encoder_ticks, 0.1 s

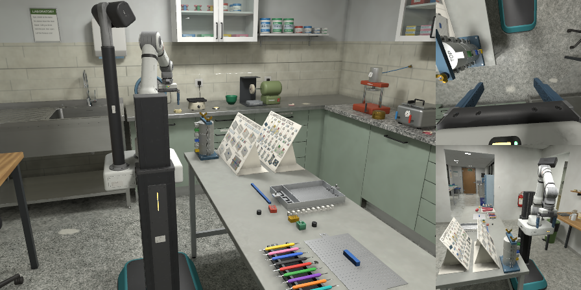R joints 20 13 105 0 61 162, 506 -161 341, 0 -1 -100, 2 100 -1, 110. Torso joints 558. Base. Camera -1548 109 713, 92 -26 -30, -28 -96 0
2272,2201,3244,2044,2744,3886,110,558,0,0,2048

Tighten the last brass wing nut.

done
